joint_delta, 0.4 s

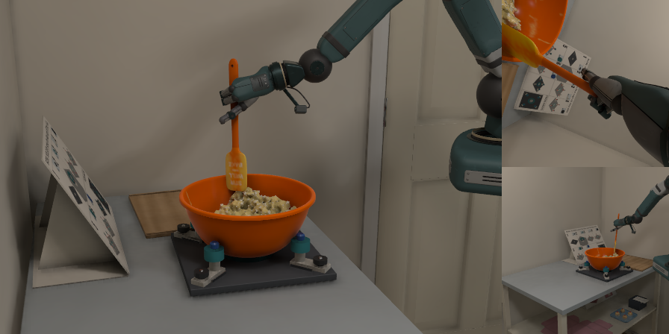R joints -24 22 114 -31 -72, 666 245 317, 89 -22 -39, 27 96 8, 0, tips 64 96 79, 23 46 56, 5 45 53. Torso joints 712. Base. Camera 29 1611 606, 36 -89 -28, -93 -38 0

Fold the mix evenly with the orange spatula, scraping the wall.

R501501500498496500t500500500i500503498m501503499 B500500500
